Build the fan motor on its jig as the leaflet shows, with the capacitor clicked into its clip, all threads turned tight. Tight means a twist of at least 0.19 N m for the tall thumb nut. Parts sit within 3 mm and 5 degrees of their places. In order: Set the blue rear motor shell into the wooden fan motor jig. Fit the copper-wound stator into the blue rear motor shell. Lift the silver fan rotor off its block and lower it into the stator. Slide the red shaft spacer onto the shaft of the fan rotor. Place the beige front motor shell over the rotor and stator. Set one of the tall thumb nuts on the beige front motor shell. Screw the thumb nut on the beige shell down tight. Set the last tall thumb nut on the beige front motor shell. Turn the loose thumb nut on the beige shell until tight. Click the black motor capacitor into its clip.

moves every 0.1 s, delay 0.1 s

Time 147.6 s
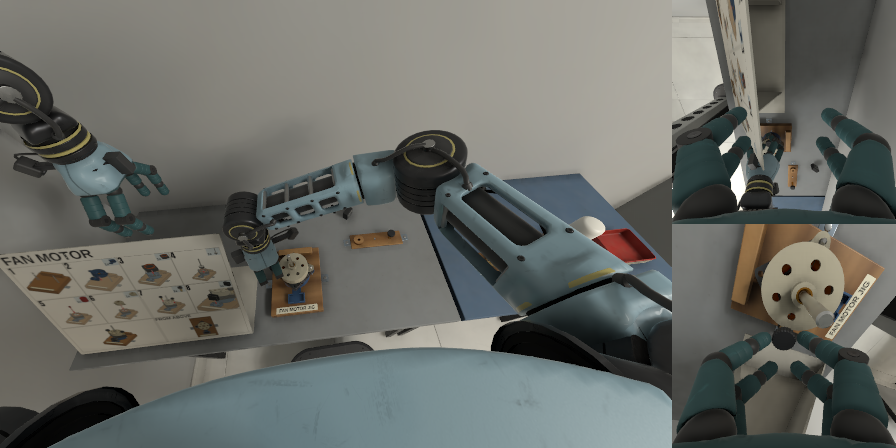C558 R452638300494600494566500425025t518479631i519521631m481517630r481483630e528560306 L405587310500600500489500599077t518547631i519453631m481453631r481546631e371540242 E492557

R504499496500473500500t500502499i500496499m500498500r500502500
R500499500500512500500t500504498i500492497m500493497r500507497
R497499504500545501500t500508497i500487495m500488495r500512495
R496500507500567501500t500509497i500487495m500488495r500512495
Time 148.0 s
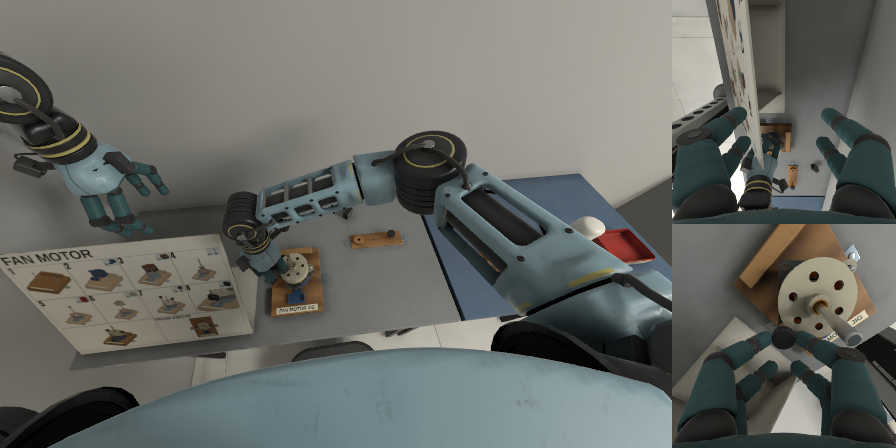C558 R452638300494600494570500429020t519481630i519518631m481512629r481488629e529561306 L405587310500600500489500599077t518547631i519453631m481453631r481546631e371540242 E492557

R496499509500576500500t500510497i500486495m500491497
R499499510500578500500r500505499
R501499511500578500500
R504499511500579500500
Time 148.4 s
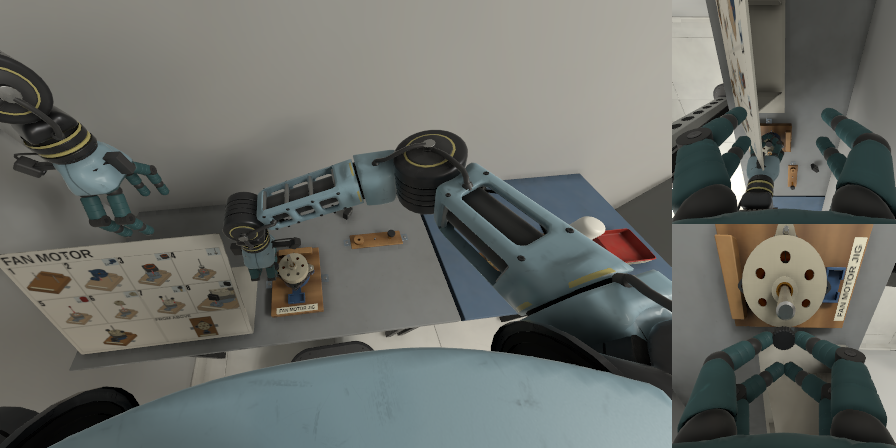C558 R451638303492600500492500400019t519482630i519518631m481506627r481493627e529560306 L405587310500600500489500599077t518547631i519453631m481453631r481546631e371540242 E492557

R505499510500575500500
R505499506500554500500
R504499503501530500500
hold
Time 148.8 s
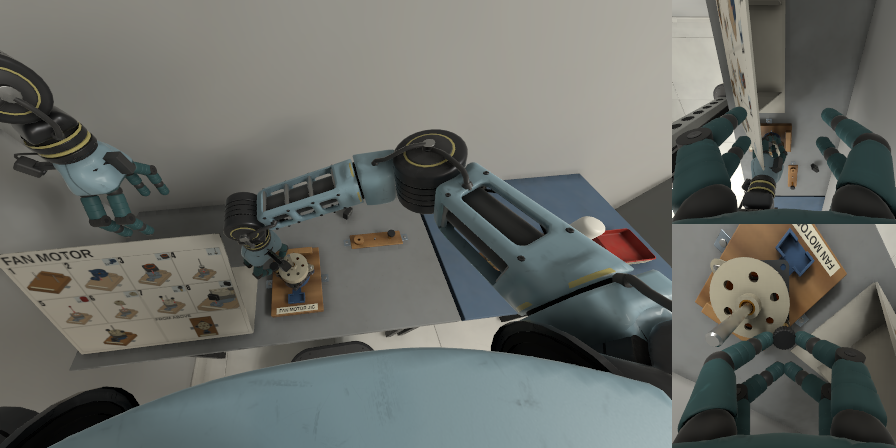C557 R452638306494600506431500427019t519483630i519518631m481507627r481494628e528560306 L405587310500600500489500599077t518547631i519453631m481453631r481546631e371540242 E492557

hold
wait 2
Rt500504499i500492498m500498499r500502499
R501499499500495500500t500499500i500499500m500499500r500499500
R499499496500475500500t500498500i500502500m500502500r500498500
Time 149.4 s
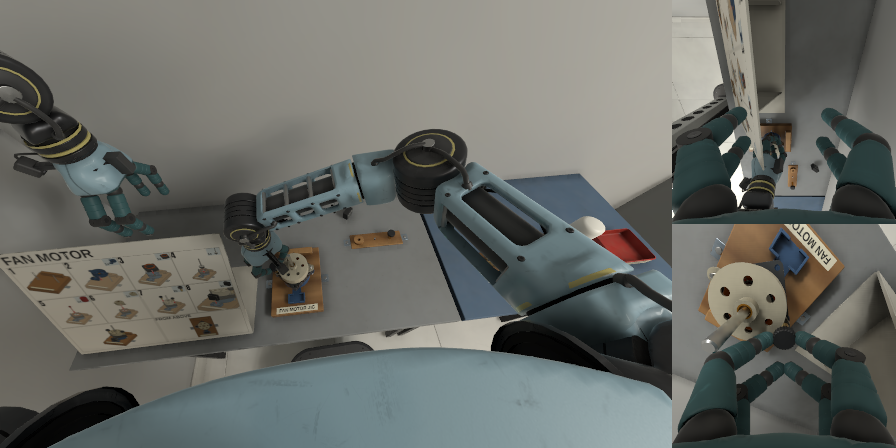C557 R452638306494600506430500429020t519482630i519518631m481507627r481494628e528560306 L405587310500600500489500599077t518547631i519453631m481453631r481546631e371540242 E492557

R497499493500451500500t500496500i500503500m500504500r500496500
R497500490500433500500
R499500488500425500500t500499500r500498500
R501500488500423500500t500501500m500506501r500494501
